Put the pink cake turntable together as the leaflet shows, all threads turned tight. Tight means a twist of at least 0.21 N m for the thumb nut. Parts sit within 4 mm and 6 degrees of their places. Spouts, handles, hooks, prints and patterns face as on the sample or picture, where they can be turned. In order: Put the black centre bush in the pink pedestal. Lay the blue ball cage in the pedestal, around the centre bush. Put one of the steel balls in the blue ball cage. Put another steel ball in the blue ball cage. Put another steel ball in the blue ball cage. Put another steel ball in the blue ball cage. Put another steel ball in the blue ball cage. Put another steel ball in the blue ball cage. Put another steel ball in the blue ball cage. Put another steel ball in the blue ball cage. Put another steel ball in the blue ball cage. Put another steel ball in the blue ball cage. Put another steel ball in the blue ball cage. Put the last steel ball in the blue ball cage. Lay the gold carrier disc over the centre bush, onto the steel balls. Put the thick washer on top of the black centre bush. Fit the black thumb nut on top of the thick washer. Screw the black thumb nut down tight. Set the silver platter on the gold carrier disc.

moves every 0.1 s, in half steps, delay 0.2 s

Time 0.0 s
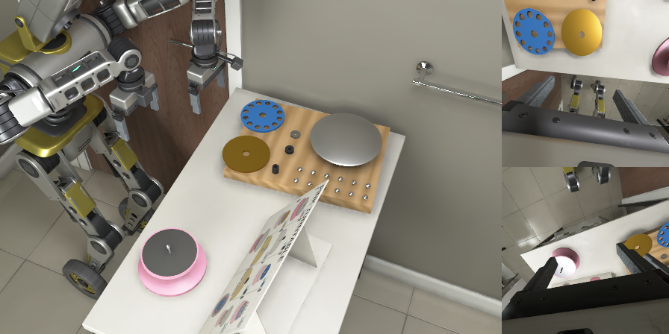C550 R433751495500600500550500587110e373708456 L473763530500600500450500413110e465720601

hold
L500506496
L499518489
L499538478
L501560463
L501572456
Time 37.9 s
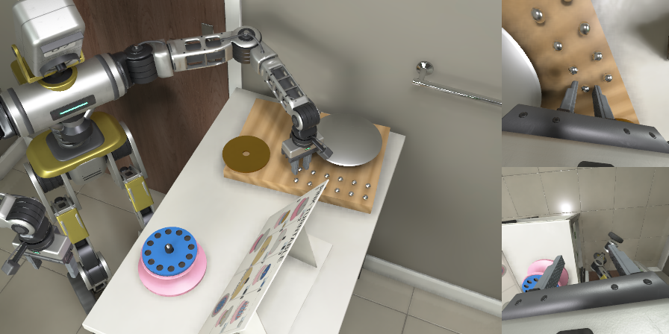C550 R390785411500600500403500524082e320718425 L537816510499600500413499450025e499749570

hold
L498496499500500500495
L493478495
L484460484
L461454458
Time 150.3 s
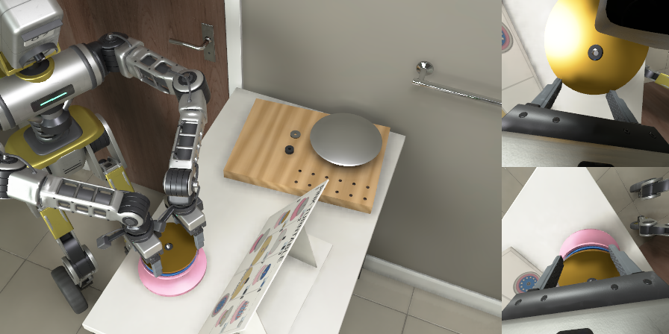C550 R438804427499600499437500577084e369735440 L462804446501600501436500577082e464744518

hold
R512498505 L488498492
R513498506 L490498494
R515498508
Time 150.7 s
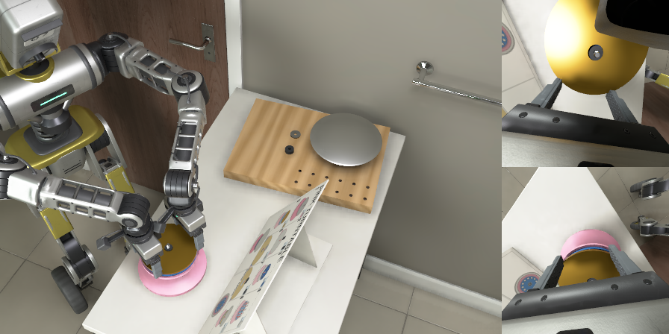C550 R438804426499600499437500577084e369735440 L462804446501600501437500577082e463744517

L488498495
R511498509
R508498509 L484498497
hold
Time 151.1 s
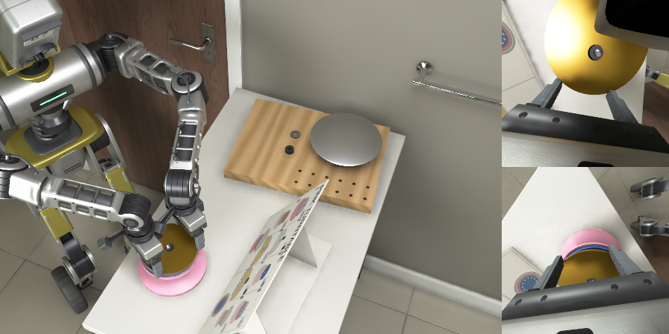C550 R439804426499600499437500577084e369735440 L463804446501600501436500577082e463744517

hold
hold
hold
hold
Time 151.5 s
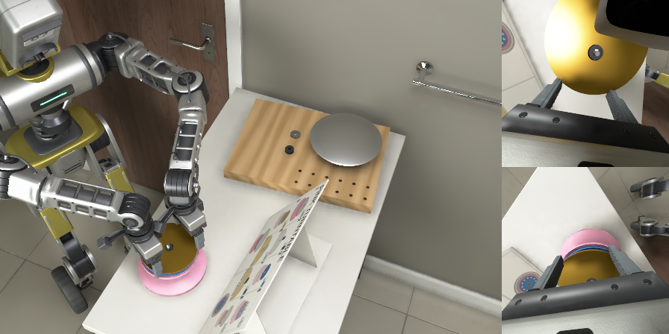C550 R438804427499600499437500577084e369735440 L463804446501600501437500577082e464744517

R506496505 L489500498
R502496501 L493498502
R497496497 L499496504
R494492495 L503494505
R490478496 L506484508
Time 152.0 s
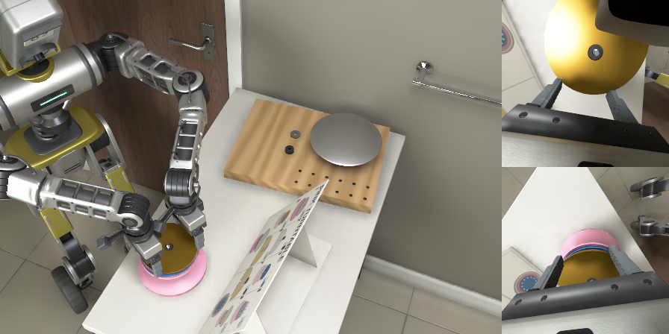C550 R438804427500600499437500577083e368735440 L462804446501600501437500578081e464744518

R479468500 L512478516
R447460506 L528480538e524480537
R417458513 L547488562500500500497
R402460515 L558498580
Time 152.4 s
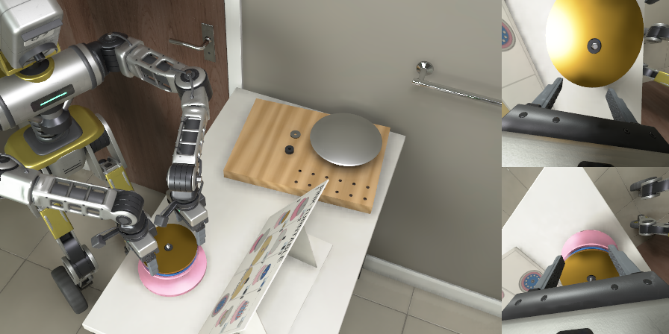C550 R434799426501600500437501578082e361728436 L465800449499600501438499578081e467741523

R396466516 L564506588500500500497
R395468514e398456483 L566510589
R400470514e404464491 L563510589502500501497
R423476512 L564510591
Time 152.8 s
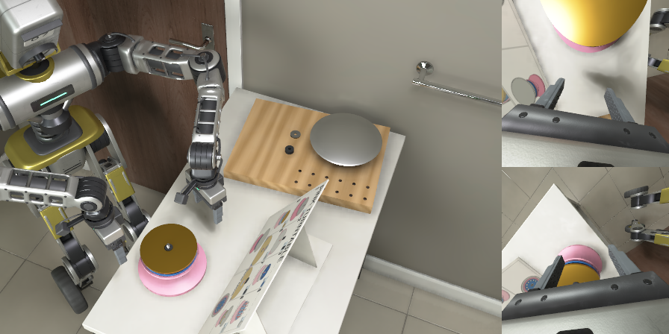C550 R416791429502600499437502578082e344720431 L476800465500600500438500578075e475741537

R448486508 L566510589500502500497
R476494503 L567510588e510504580
L566510589500500500497e505502573
L564508588e502508568
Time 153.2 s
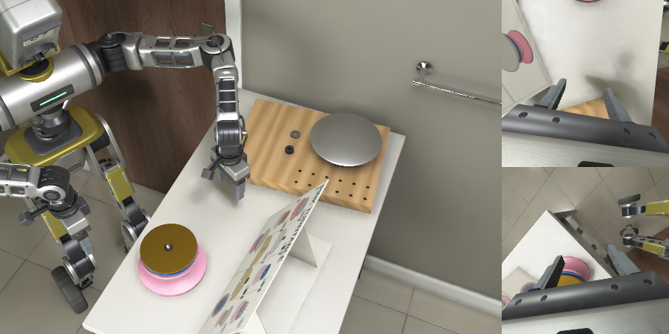C550 R399786432502600499437501578082e327715429 L490802484499600500438499579069e480743556

R500500500 L566510589501500498497e499508562
L566510589
L566508589500502500497
L564508588
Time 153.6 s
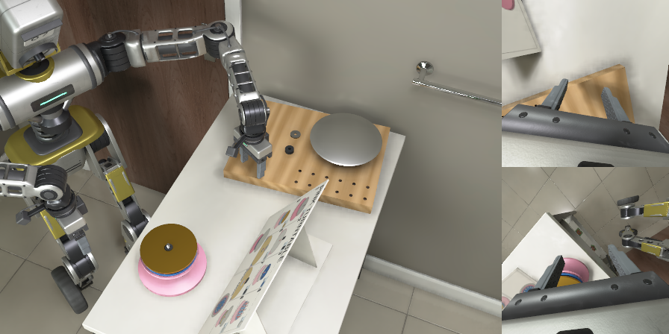C550 R398786432501600500437501578082e327714429 L505804504499600500438500579063e480744572

L564510588500500500497
L566510589
L566510589501500498497
L561508582
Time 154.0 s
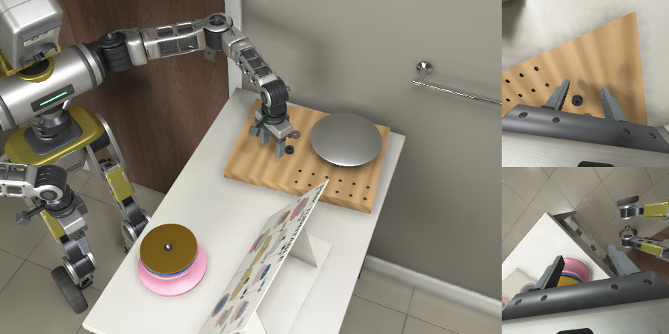C550 R398786432501600500437501578082e327714429 L519806524499600500439500579057e478747583

L553508573500500500497e496500510
L539506553e500498503
L525502532501500498497e500498500
L511502515
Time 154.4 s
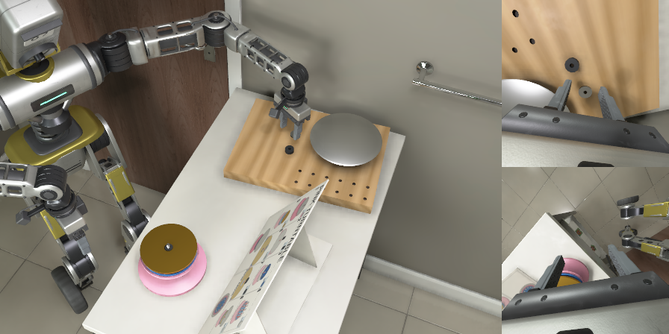C550 R398786432501600500437501578082e327714429 L532808542499600500439499579051e477748588

L503500503
hold
hold
hold
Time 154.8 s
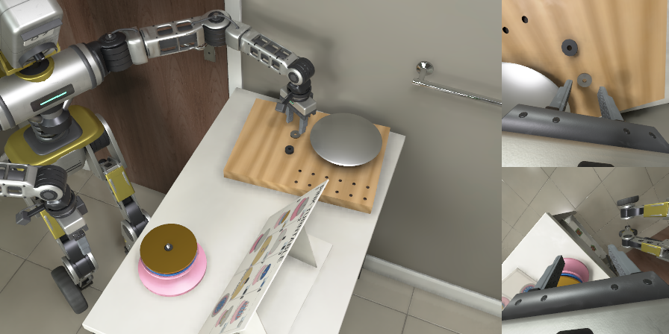C550 R398786432501600500437501578082e327714429 L536808546500600500439499579048e477748588

L500510500
L501522498
L501532498
L501532498
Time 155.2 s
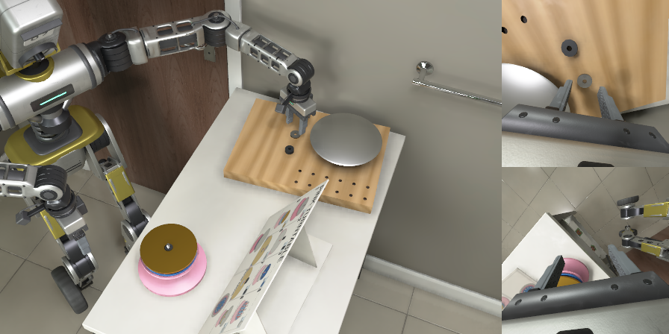C550 R398786432501600500437501578082e327714429 L536810546500600501439499579048e477748588

L500526500
L500518500
hold
hold
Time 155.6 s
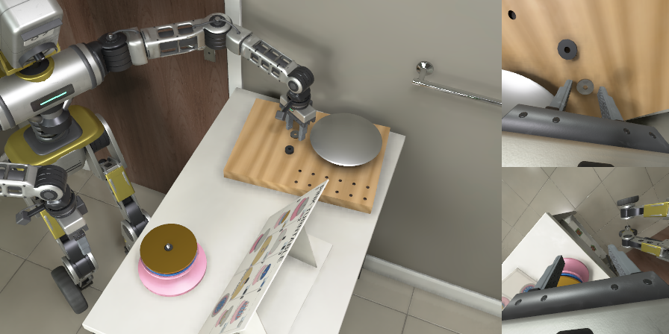C550 R398786432501600500437501578082e327714429 L536816546499600501439499579048e478750587

L500500500500500500470
hold
hold
hold
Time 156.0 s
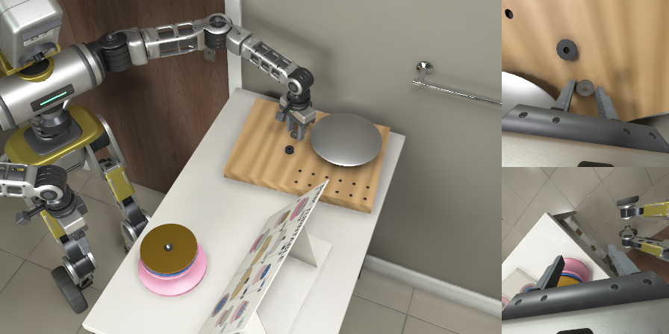C550 R398786432501600500437501578082e327714429 L536817546499600501439499579030e478750587

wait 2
L497480495
L489460485
L469452460
L449456434
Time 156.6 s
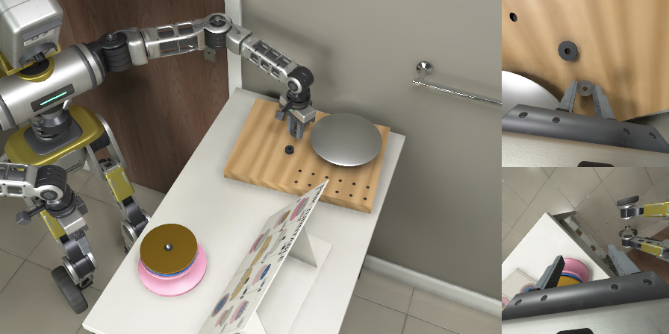C550 R398786432501600500437501578082e327714429 L535814545500600500439499579030e477750587

L438468419
L435480414e503488481
L432488414499500502500e508484470
L430488413
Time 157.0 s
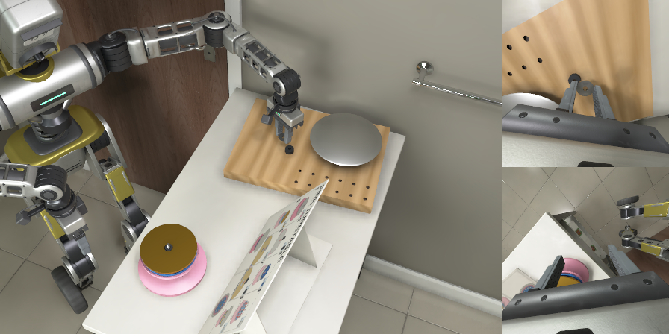C550 R398786432501600500437501578082e327714429 L522805528500600501439499579030e478747585

L432488414
L432488414
L433488412
L433488412e504484437
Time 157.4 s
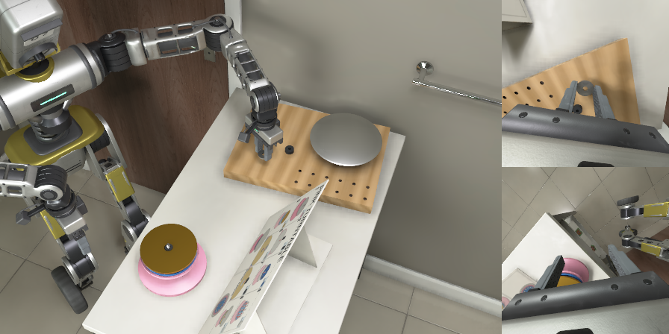C550 R398786432501600500437501578082e327714429 L507802509500600500439500579030e480745576

L432486414
L433486415
L432488414
L433488412
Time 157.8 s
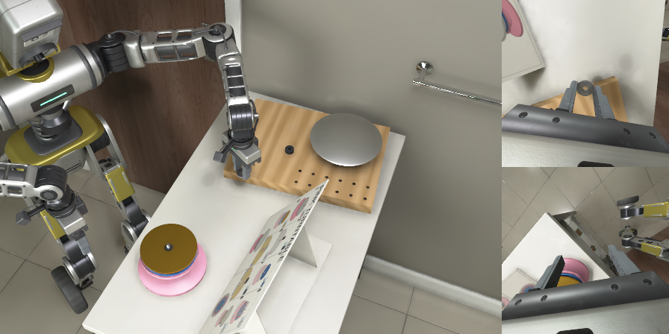C550 R398786432501600500437501578082e327715429 L494800492500600500439500579030e480742565

L433486412e483486419
L433486412e477486416
L432486414e472490417
L433490415e464492416
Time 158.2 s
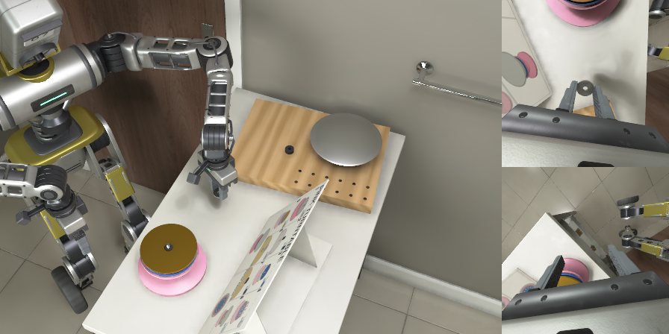C550 R398785432501600500437501578082e327714429 L479797473499600500439499579030e478740547

L435488414
L433486412
L432490414
L435496419
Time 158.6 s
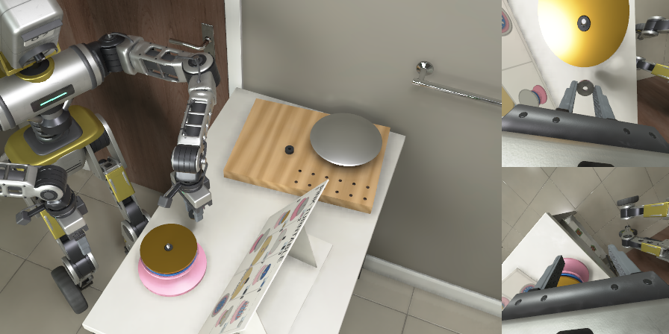C550 R398786432501600500437501578082e327715429 L464794454499600500439499579030e470739528

L450506438
L470516461e463506463
L489512482
hold
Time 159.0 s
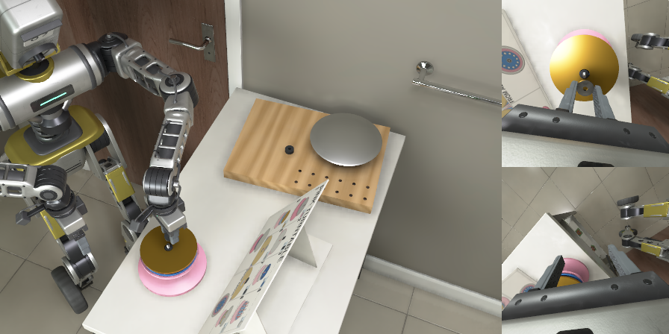C550 R398786432501600500437501578082e327714429 L451795438499600501439499579030e457740511

L500500500
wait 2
L500508497
L498514496
L498514496
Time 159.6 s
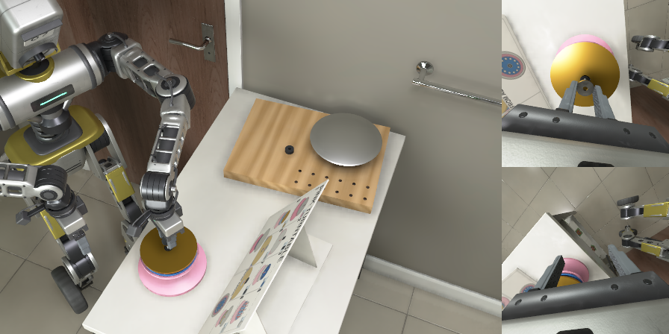C550 R398786432501600500437501578082e327714429 L450796437499600500439500579030e455740509

L500512497
L500512500
L500510500
L500506500
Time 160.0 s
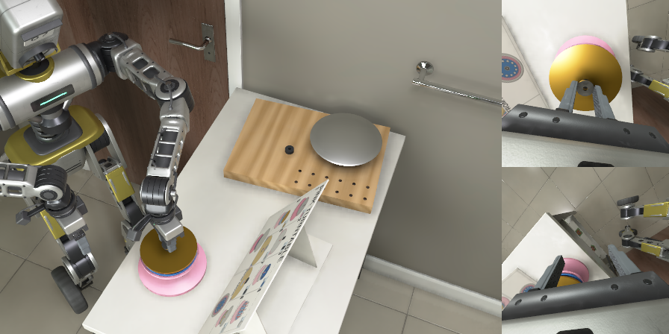C550 R398786432501600500437501578082e327714429 L450799436499600500439500579030e454742508

hold
hold
hold
L500504500
L500508500
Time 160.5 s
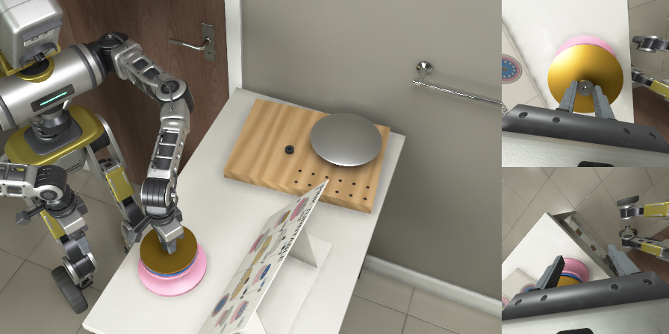C550 R398786432501600500437501578082e327714429 L450800436499600500439500579030e454743508

L500510500
L500508500
hold
L500502500500500500514
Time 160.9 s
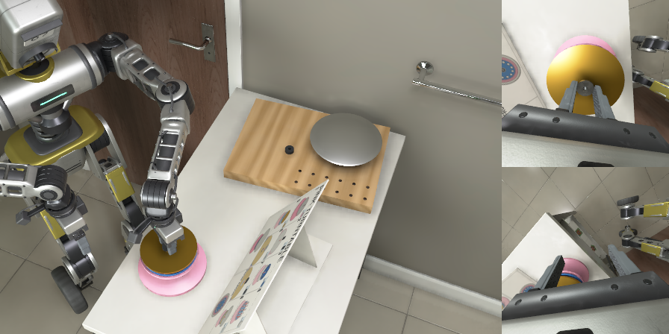C550 R398786432501600500437501578082e327714429 L450802436499600500439500579030e454744508

hold
hold
hold
L500498500
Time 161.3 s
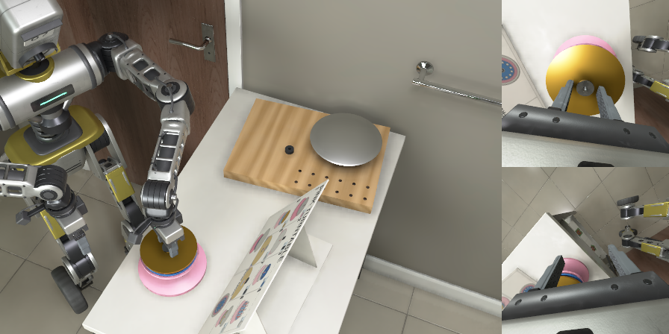C550 R398786432501600500437501578082e327714429 L450802436499600500439500579044e454744508

L502484501
L506468505
L526464531
L549472556e552476556
L565490575e563484574
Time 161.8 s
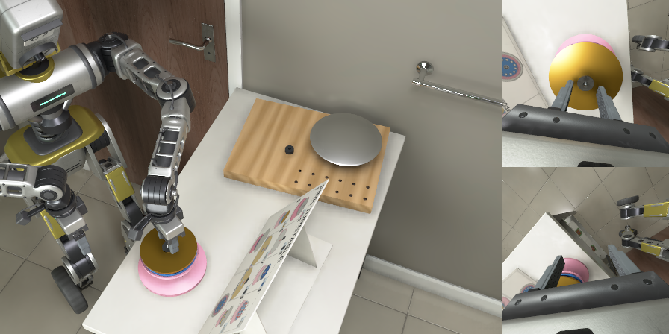C550 R398786432501600500437501578082e327714429 L451798437499600500439500579044e455742509

L569504582e562498581
L571514583e555504583
L572516584e547506580
L572512584e538502581
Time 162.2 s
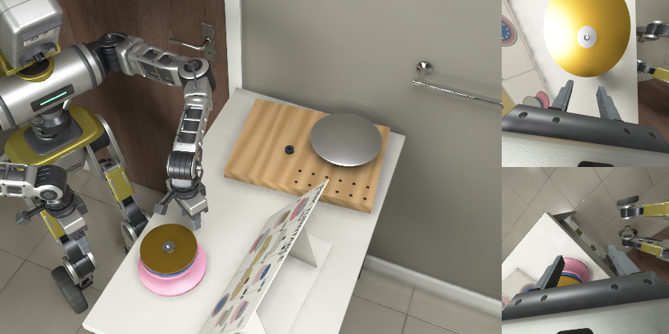C550 R398786432501600500437501578082e327714429 L466796454499600500439500579044e468739524

L571512583
L571512583
L572514582
L572514582
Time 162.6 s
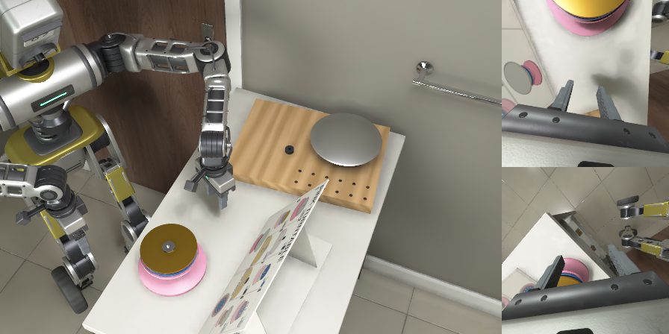C550 R398786432501600500437501578082e327715430 L483799475499600500439500579044e478741547

L571514583e510506567
L571514583e506506566
L571512583e503506561
L572514584
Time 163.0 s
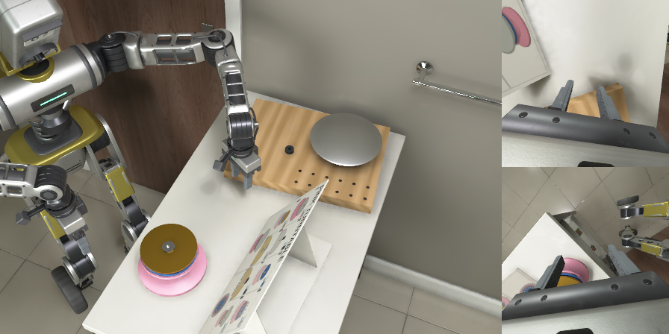C550 R398785432501600500437501578082e327714429 L499802493499600500439500579044e480743563

L572514582
L572514582
L571514583
L569512582
